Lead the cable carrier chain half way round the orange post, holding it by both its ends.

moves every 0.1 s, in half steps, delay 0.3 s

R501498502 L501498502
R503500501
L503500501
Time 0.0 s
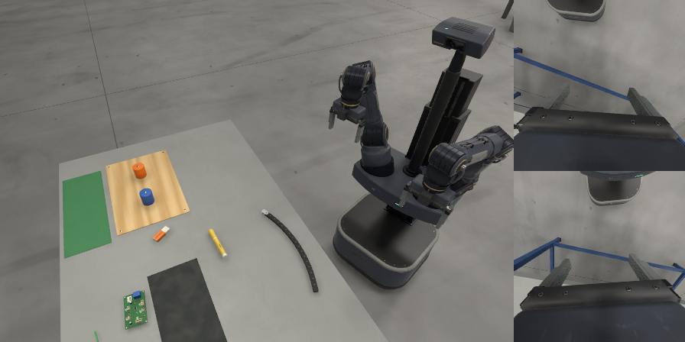C541 R579683511500600500566500425110e609654577 L623698423500600500566500425110e686660465

Re499492503 L503500501e502492499
Le504486500
Re501482506 Le504482500
R501500502e501480506 Le504480500
Re501478508 L501500502e506476499
R501500502e501474508 Le506474498
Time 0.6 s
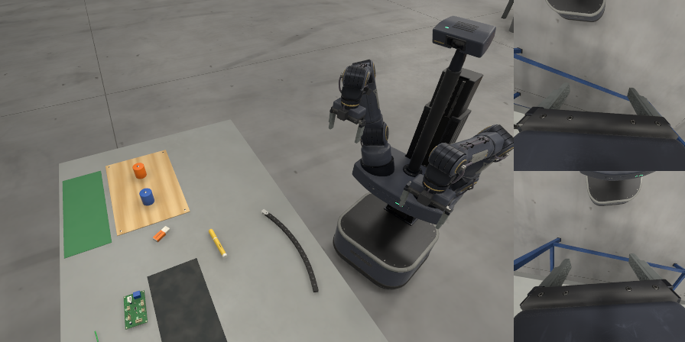C541 R580683511500600500566500425110e609653578 L623698423500600500566500425110e686659465

Re501470508 Le506472498
Re501468508 Le506468498
Re501466508 Le506466498
Re501462508 Le504462498
Re501460508 Le504460498
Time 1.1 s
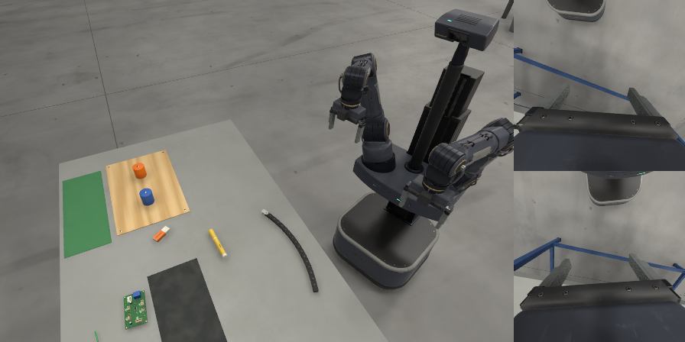C541 R580684511500600500566500425110e609646580 L623699423500600500566500425110e688652465

Re501458506 Le504460498
Re501458506 Le503458497
Re500458504 Le500460496
Re499458503 Le500460496
Re499458503 Le498460496
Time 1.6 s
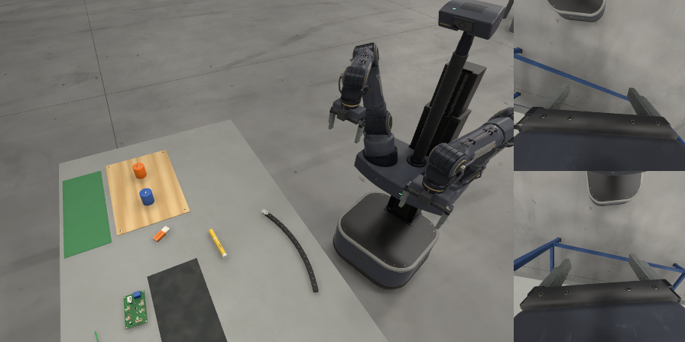C541 R579684511500600500566500425110e610636582 L623699423500600500566500425110e689642465

Re498458501 Le498460494
Re498458501 Le498460494
Re496458500 Le495462493
Re495458498 Le495462493
Re497458497 Le495462493
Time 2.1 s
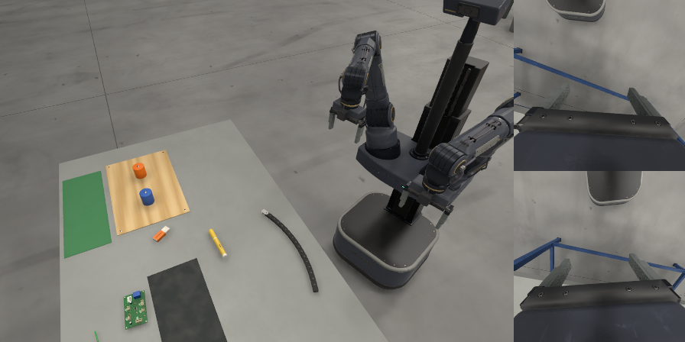C541 R579684511500600500566500425110e610625583 L623699423500600500566500425110e690631464

Re496458495 Le492462492
Re496460495 Le492464492
Re493460494 Le492464492
Re493462494 Le492466492
Re494460492 Le490466491
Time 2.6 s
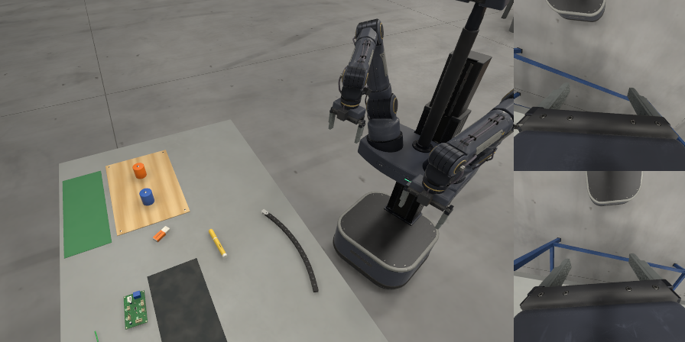C541 R580684511500600500566500425110e609614583 L623699423500600500566500425110e688621462

Re493460490 Le490466491
Re492460491 Le490466491
Re492462491 Le490468491
Re492468491 Le490474491
Re492476492 Le491480493
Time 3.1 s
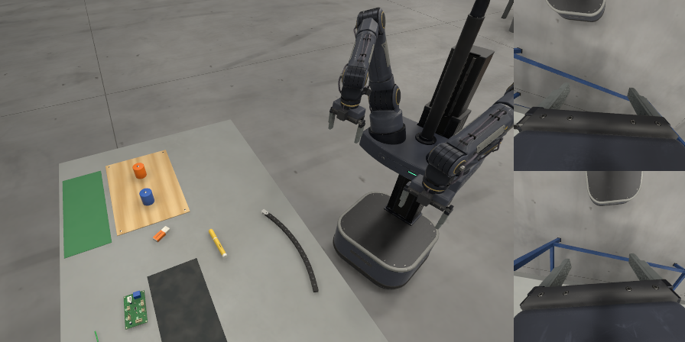C541 R579684511500600500566500425110e607604581 L623699424500600500566500425110e686612460

Re495480493 L501496502e493484494
R501496502e495482493 Le494486496
Re496486495
hold
hold
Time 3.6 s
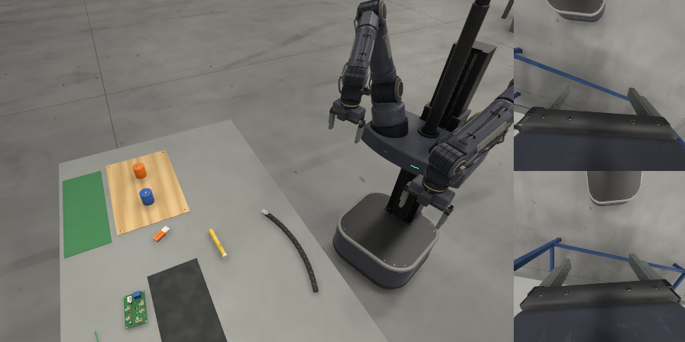C541 R579684511500600500566500425110e605596579 L623699423500600500566500425110e684605458

hold
R503496501
hold
hold
hold
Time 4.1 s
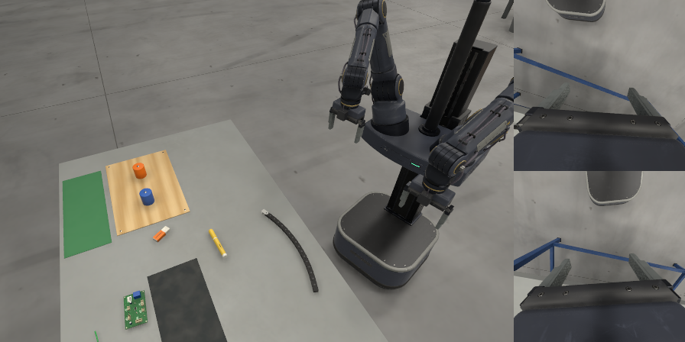C541 R579684511500600500566500425110e605594579 L623699423500600500566500425110e684604458

B502498499
B508495496
B516490493
B523484489
B530479486
B537475483
B543471480
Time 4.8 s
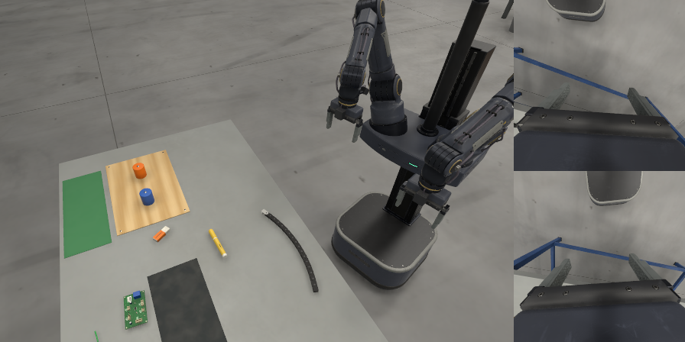C541 R576683512500600500566500425110e601594579 L618698423500600500566500424110e679604457

B548467478
B551465476
B555462474
B558460473
B558459473
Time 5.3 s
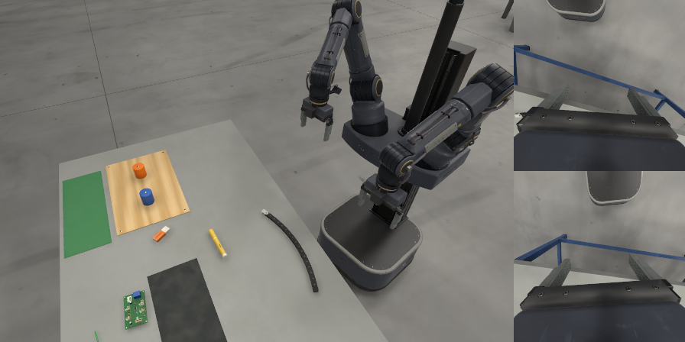C541 R549683516500600500561500420110e579594581 L586699425500600500561500420110e648604455

B559458472
B559459472
B558460473
B555462474
B552464475
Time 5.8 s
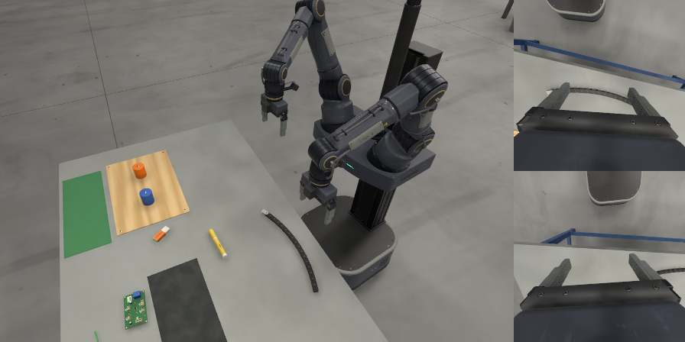C541 R510683526500600500552500415110e546594588 L537699432500600500552500415110e603604456

B546468478
B542471481
B536476483
B530480486
B522485489
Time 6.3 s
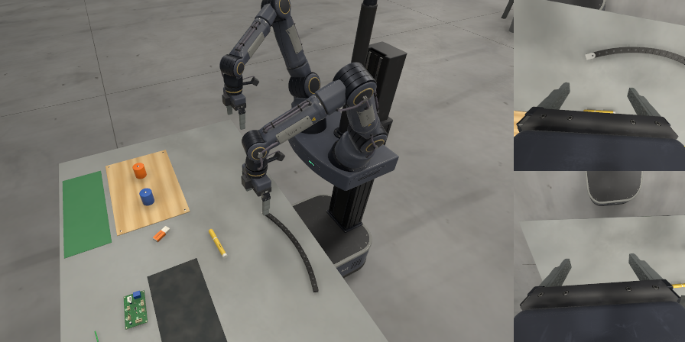C541 R474683539500600500544500410110e517594598 L492699443500600500544500410110e561604460

B515489493
B508495496
hold
hold
hold
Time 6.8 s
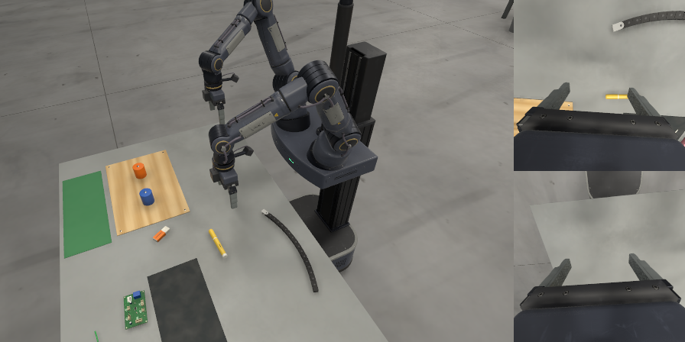C541 R456683547500600500540500408110e502594604 L471698450500600500540500408110e539603464

hold
R506502489500496500460 L509500492500504500460
R517504473498490501460 L522502480501510502460
R528510449498482501460 L539504459502518504460
R536514428498474501460 L554508444502526504500
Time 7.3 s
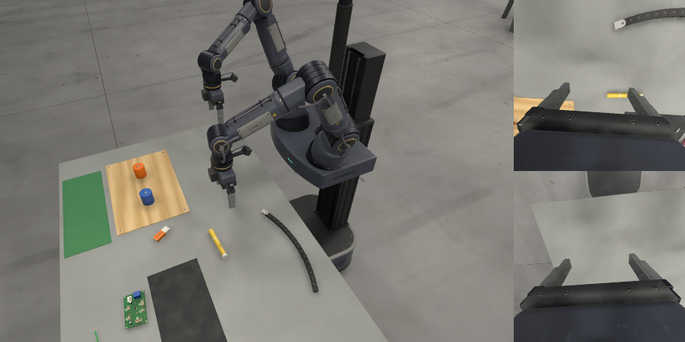C541 R456683547500600500540500408110e501594603 L470698450500600500540500408110e538604464

R544518414498468501460 L564510431502530504460
R547520408496464500500 L568510430502534504467
R549522407496462500500 L570510429504536505500
R549520407496462502500 L570510429504538505500
R546520409496462502500 L568510430502538506500
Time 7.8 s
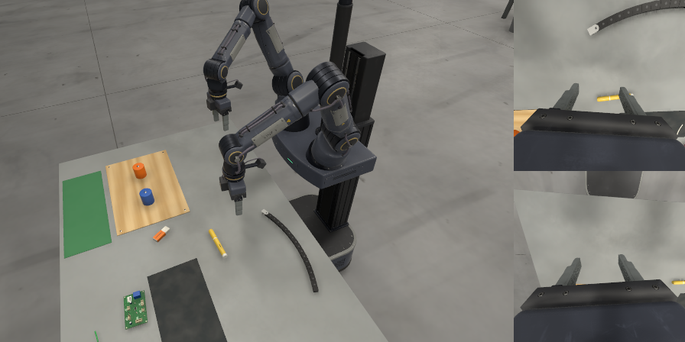C541 R463686532500600499556499417070e497595596 L480700439498600501523502403070e546603459

R544520414496464500500 L564512436502536504500
R543522418496464500500 L562512436502536504500
R541522424496464502500 L559510440502536504500
R539520424496462500500 L558510442502538506500
R538522427496462500500 L556510443502538506500
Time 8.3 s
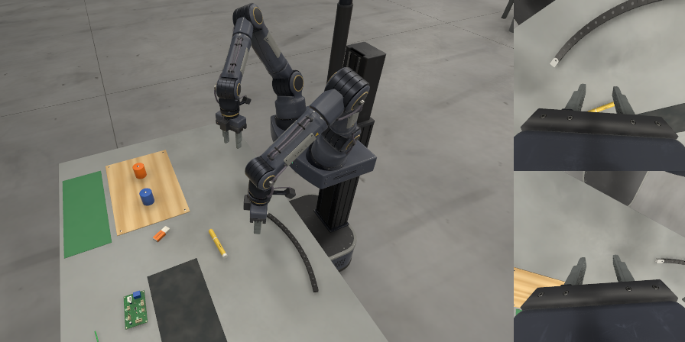C541 R475692508501600496581497441050e491600579 L498704420495600506489505401050e557604452

R536522432496464500500 L551510447502536504500
R535522435496462502500 L550510450502536504500
R532520438494462502500 L548512453502536506500
R531520441494462501500 L548512455502538506500
R532520443496462500500 L545510457502538506500
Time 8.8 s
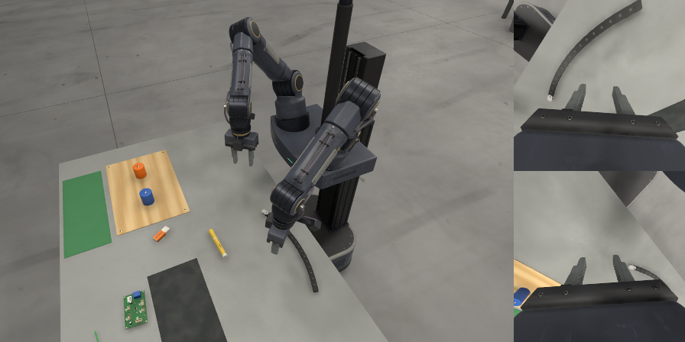C541 R485699487502600494596496472050e488607562 L513707404493599510456507410050e564608446

R527522447496464502500 L540510461502538504500
R525522452496464502500 L537510465502536504500
R525520457496462500500 L536512467502536506500
R522520460496464500500 L533512471502536506500
R522522460496462500500 L531512471502538504500
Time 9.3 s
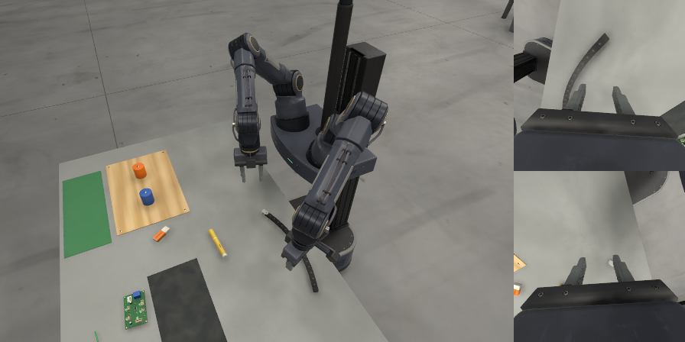C541 R493705471504600492600497506050e488616548 L524710391493599515429506430050e567614439

R520522465496462502500 L528510475502538504500
R518522471496464502500 L525510478504536505500
R516522476496464500500 L521512482504536505500
R511524480496464500500e491536480 L518512486502536504500
R509524485496464502500e491534484 L513510490502534504500
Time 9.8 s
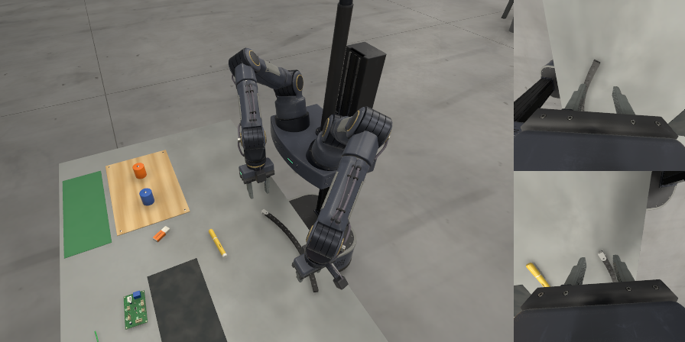C541 R499711460507599491592497540050e488625539 L533714383495598520409504458050e570621433

R508522492496468502500 L511510495502530504500
R505516496496476502500 L508510499502524504500
R502510499498486501500 L504506500501516502500
hold
R502502504499498498500
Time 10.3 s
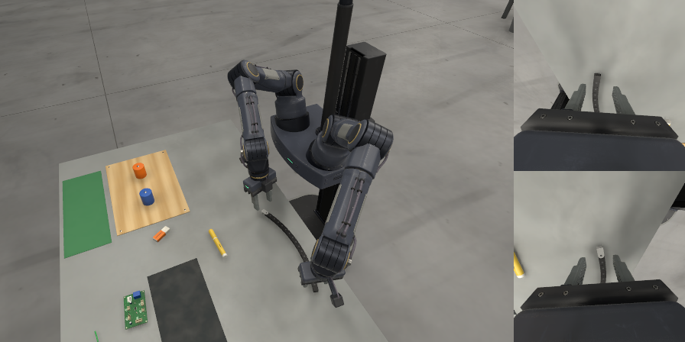C541 R502717454510599491574499567050e486633534 L537717379498597524401501489050e571627429

hold
R502498504
hold
hold
R502498504 L500496504
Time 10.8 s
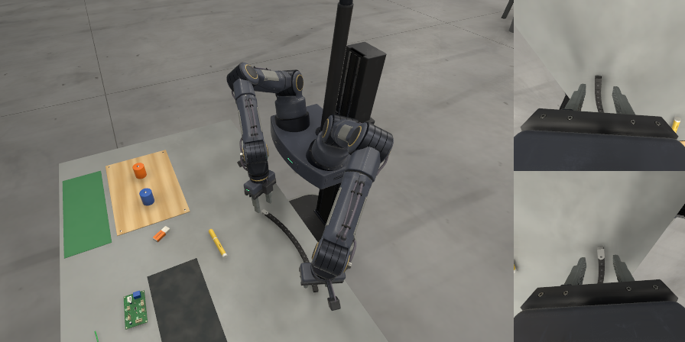C541 R502719454511599490569500572050e486635533 L537719378499597524400500496050e571628428

R502496506 L501496506
hold
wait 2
R501508502 L503506503
R502520504 L506518504500496500500
R502532504 L507532506500494500500
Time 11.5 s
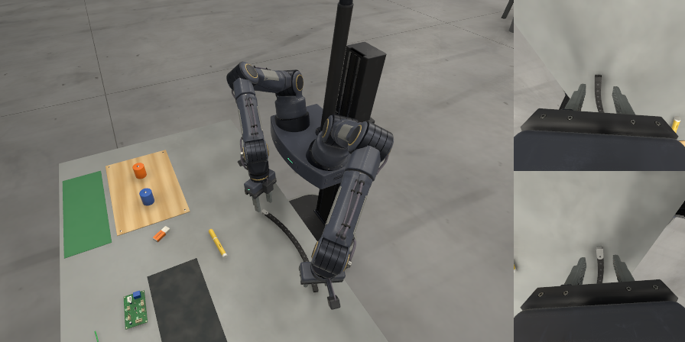C541 R502719454511599490569500572050e486634534 L537718379499597524400500496050e571628428

R503538503501502502500 L504538505499494503500
R502532504 L502532504
R502522504498500501500 L501520502500498500500
L501508502
R502502504
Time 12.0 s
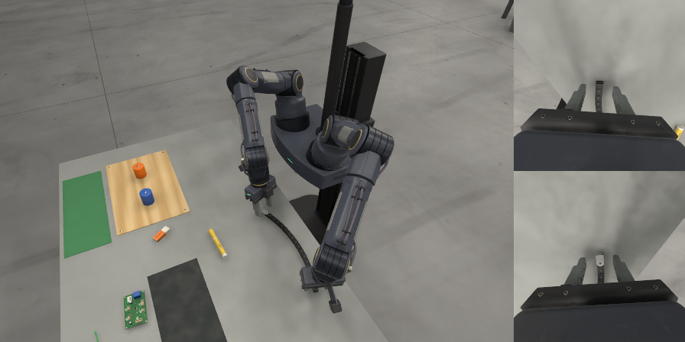C541 R503726454510599491570500572050e486637532 L538726379498597524400500492050e571630427

hold
R501498502500500500460 L502496504500500500460
R501498502500500500460 L502496504500500500460
R501498502500500500460 L501498502498500501460
hold
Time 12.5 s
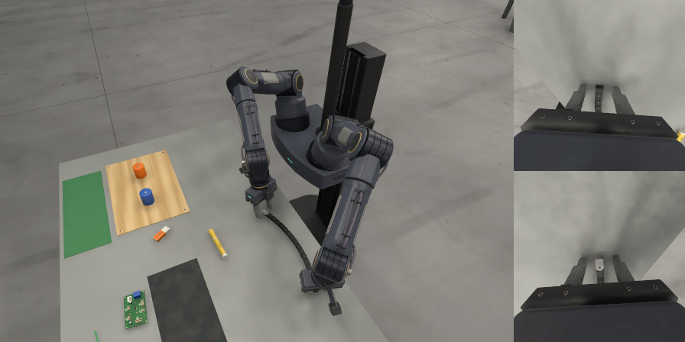C541 R503728455510599490570500572050e485638532 L538728379498597524400500492050e571632426

R501498502500500500460 L501498502500500500466
R501498502500500500473
hold
R502498504
hold
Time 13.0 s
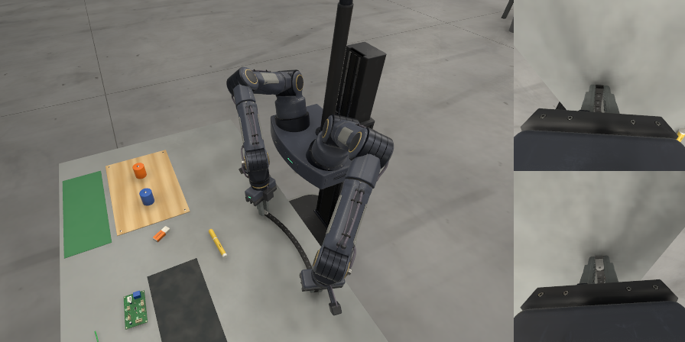C541 R502728454510599490570500572014e485638532 L538728379498597524400500492014e571631426

hold
hold
R499488503500504500500 L502486504500496500500
R496476506500508500500 L500474504500492500500
R488460514498516501500 L491460508498484501500
R478450525500524500500 L478450516498476501500
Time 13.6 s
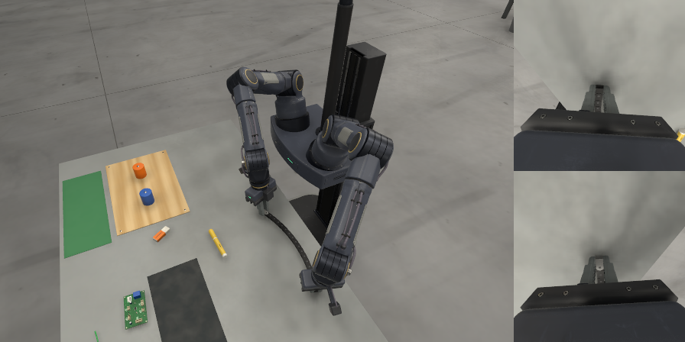C541 R502728455510599491570500572014e485638532 L538727379498597524400500492014e571632426

R461446536500532500500 L464446528500470500500
R448450546500536500500 L449448539502466499500
R435456556500538500500 L433456553500464500500
R428466561500538500500 L428464559500464500500
R424472565500536500500 L423472564501464502500
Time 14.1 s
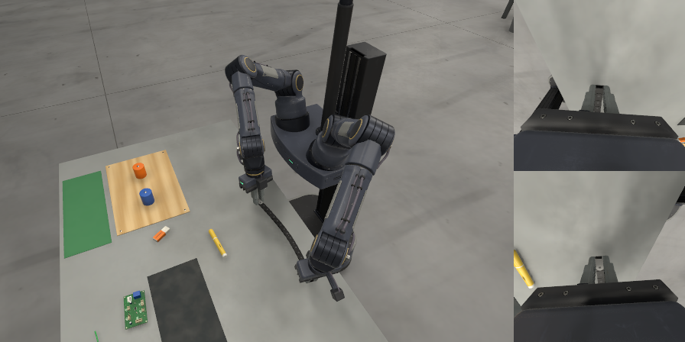C541 R496717460507599488583500556014e484630538 L532716383493597523404500472014e571624430

R422478566500536500500e474478561 L419476565501466502500
R419482565500534500500 L416480569500466500500
R417484566500534500500 L414484569500468500500
R419486565502532499500 L416488569500468500500
R420490567502532499500 L417490570500470500500
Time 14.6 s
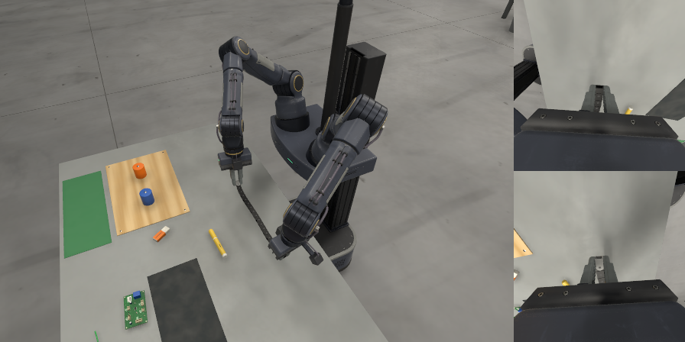C541 R476709476503599486597500525014e478620555 L512709399486597520418500443014e567614439

R421494564500530500500 L417490570500470500500
R421494564501530502500 L417492570501472502500
R422494562501528502500 L419494570501472502500
R423496559500528500500 L419496570500474500500
R423498555500528500500 L419496574500474500500
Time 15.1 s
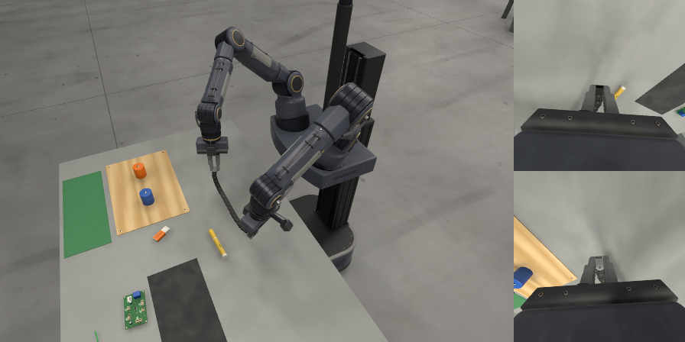C541 R455707493500599486600500496014e474616569 L490706417482597515437500422014e558610445

R426498551500528500500 L421496575500474500500
R430498545499526503500 L424498576500474500500
R432498544499526503500 L422498577500474500500
R434498539500524500500 L424500576501476502500
R436500538500524500500 L425500574499476503500
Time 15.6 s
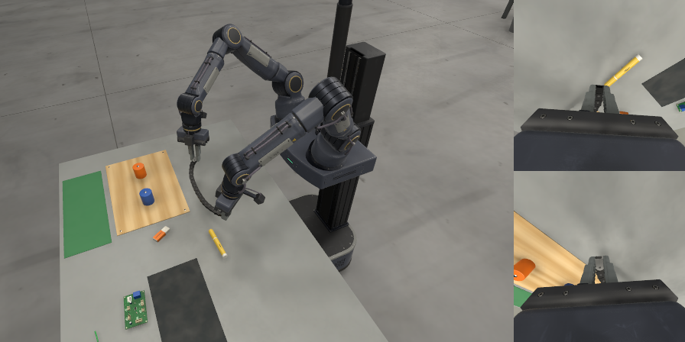C541 R435706507496599487596500471014e472616577 L468706435479597510458500409014e547609451

R440502537500524500500 L426500575500476500500
R441502534501524502500 L426498575500476500500
R440502532501524502500 L427500577500478500500
R442500532500524500500 L425500578498478501500
R445500530500524500500 L428502575498478501500
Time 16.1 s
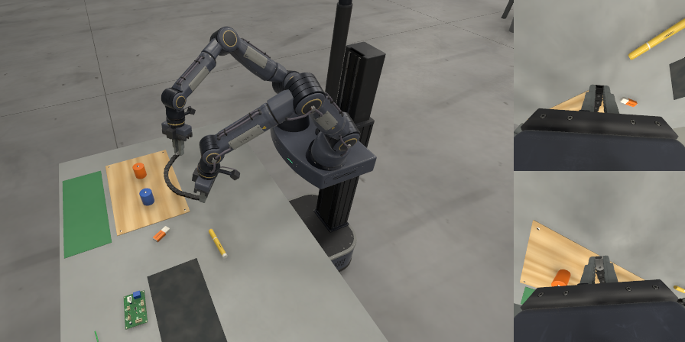C541 R417706517493599488587500450014e468619580 L448706455477597505479500402014e531610461

R445500528498524501500 L425502580501478502500
R446502526498524501500 L427502577501478502500
R446502526501522502500 L427500577501478502500
R450502526501520502500 L430502576500480500500
R451502523501520502500 L430502576500480500500
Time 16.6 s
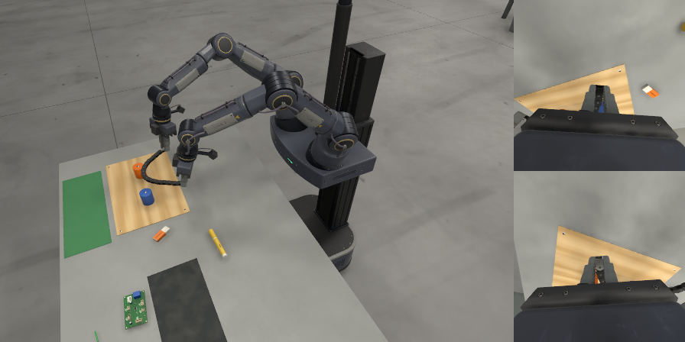C541 R401707524491599489574500432014e464624580 L428707475476597500499500400014e515616475

R457502521500520500500 L436502569499482503500
R465500515500516500500 L446500556499486503500
R476498510500510500500 L465500539501490502500
R487498506501506502500 L479500527500494500500
R496500502 L493498509
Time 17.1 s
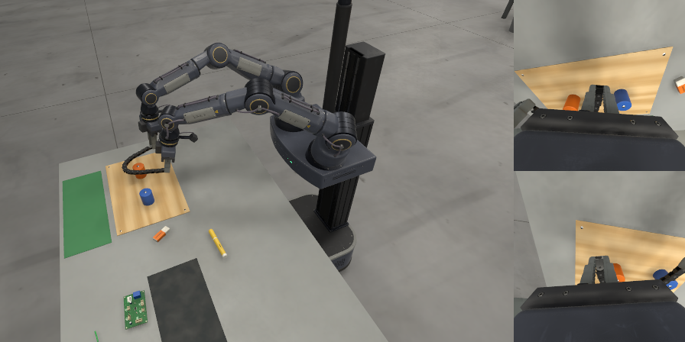C541 R388708530489599492560500420014e460632578 L409708495477597495517500401014e500630492

L501498502
R502498499500500500500 L502498499501500502500
hold
L504498498
hold
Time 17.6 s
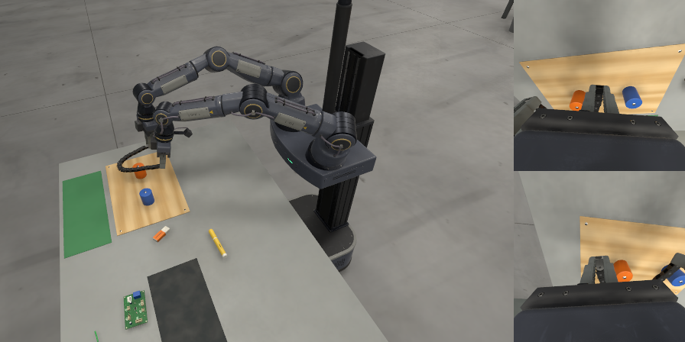C541 R385708532488599493557501418014e458635576 L405708499477597494521499402014e496637498

hold
hold
L504498498
R506498498 L505498496
hold
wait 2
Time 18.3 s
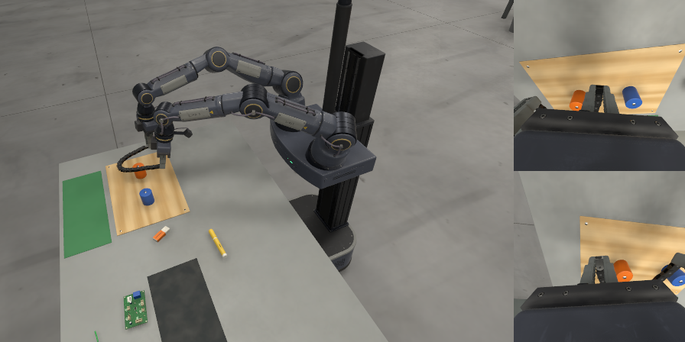C541 R385708532488599493557501418014e458636576 L405708499477597495521500402014e496637497

R502504499 L504506500
R504512498499502498500 L505516502500498500500
R504526500 L506530504
R506540498498502501500 L507540506500498500500
R511548495499504503500 L514548512500496500500
R514550492501506502500 L520550517500494500500
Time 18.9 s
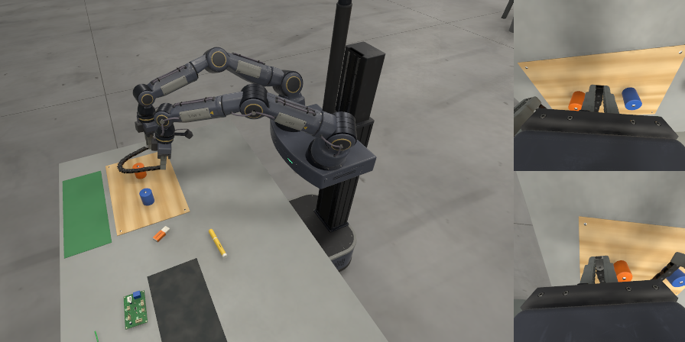C541 R385710531489599492556500417014e458636576 L405710499477597495522500402014e496637497

R515542489500506500500 L525542524501494502500
R517534488500508500500 L526532526501492502500
R519522488500508500500e498508496 L527522528500492500500
R519516488500508500500 L529518527500492500500
R518512490500508500500 L527510528500492500500
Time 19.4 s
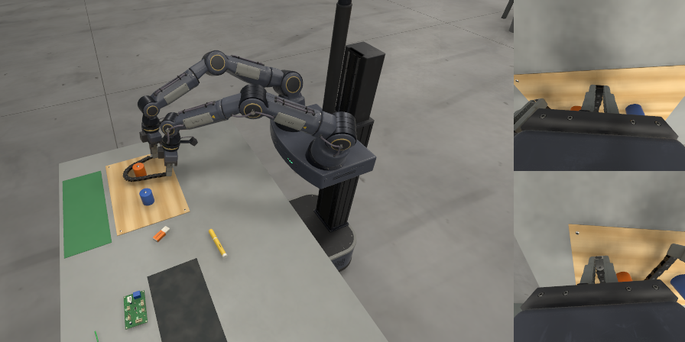C541 R387722530488599493553500415014e457639575 L408722503477597494525500403014e496637499

R516506491500508500500 L525504522500492500500
R516502491500506500500 L522502521500494500500
R513500490500506500500 L518502516500494500500
R511498491 L515500515
R508498494500502500500 L514498512500496500500
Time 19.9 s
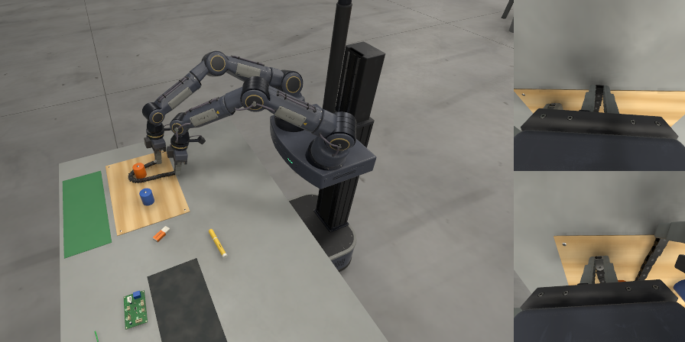C541 R391726527488599494547500412014e457639574 L415726510477597492533500405014e498633504

hold
hold
hold
hold
R504498500500502500518 L502498499500500500518
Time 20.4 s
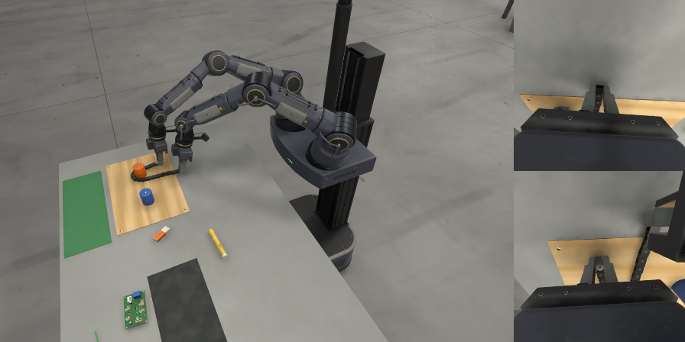C541 R393727525488599494544500410014e458638573 L418727513478597491536500407014e499631507

hold
hold
R502498499
hold
hold
hold
